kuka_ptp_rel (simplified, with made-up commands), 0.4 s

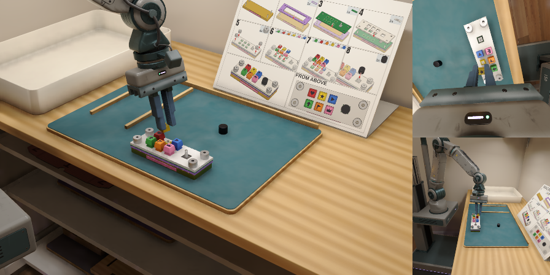R joints 21 11 -1 115 -14 49 -99, 451 -202 865, 2 -21 -98, -100 7 -4, 14. Torso joints 345. Camera -167 -991 1428, 58 63 -52, 73 -68 0

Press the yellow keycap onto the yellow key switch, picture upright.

PTP_REL {A1 1.27, A2 0.26, A3 0.37, A4 1.30, A5 -2.72, A6 -2.96, A7 -9.47}
GRIP(9.4)
